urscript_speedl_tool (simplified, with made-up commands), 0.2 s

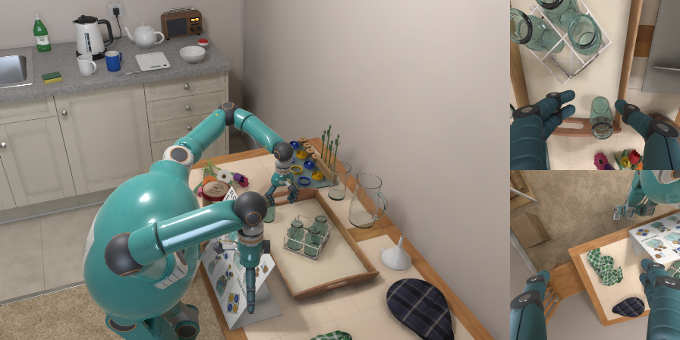R 9 949 832, 0 100 0, -7 0 100, 126, tips 0 -75 146, 12 74 147, -12 74 147. L 137 1285 1544, 3 100 1, -94 3 -35, 57, tips 0 37 146, 12 -36 146, -12 -36 146. Base. Camera 1454, 1 59 80, 100 -2 0

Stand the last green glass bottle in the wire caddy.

right: speedl(in_tool([0.000, 0.000, 0.000, 0.00, 0.00, 0.00]), a=5)
right: rq_move(0)
right: set_thumb([0.000, 0.000, 0.000])
right: set_index([0.000, 0.000, 0.000])
right: set_middle([0.000, 0.000, 0.000])
left: speedl(in_tool([-0.202, 0.048, -0.002, -0.07, -0.02, 0.00]), a=5)
left: rq_move(140)
left: set_thumb([0.000, 0.000, 0.000])
left: set_index([0.000, 0.000, 0.000])
left: set_middle([0.000, 0.000, 0.000])
set_base([0.000, 0.000, 0.00])
